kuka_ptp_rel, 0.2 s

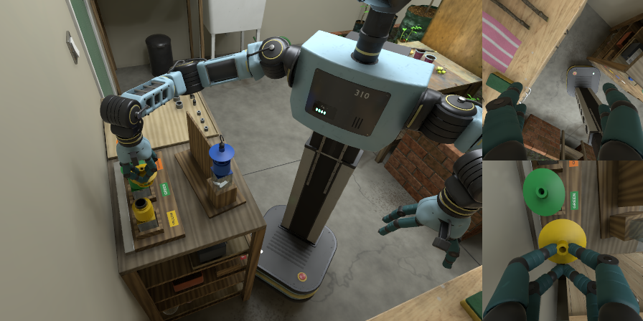R joints 54 57 -39 85 -110 107 56, 505 -397 1069, -1 1 -100, -77 63 1, 11, tips 18 -13 130, 19 14 130, -19 5 130, -19 -4 130. L joints 91 80 -72 133 -78 103 -36, 342 278 1153, 0 0 -100, 0 -100 0, 112, tips 19 66 131, 19 -66 131, -19 -66 131, -19 66 131. Torso joints 802. Base. Camera 811 91 1708, -59 -33 -74, -54 84 5

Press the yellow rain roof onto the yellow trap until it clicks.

R: PTP_REL {A1 2.69, A2 -4.33, A3 -2.28, A4 -5.68, A5 -2.64, A6 -1.25, A7 -2.37}
R: GRIP(0.0)
L: PTP_REL {A1 0.03, A2 0.08, A3 0.03, A4 0.12, A5 0.05, A6 0.00, A7 0.04}
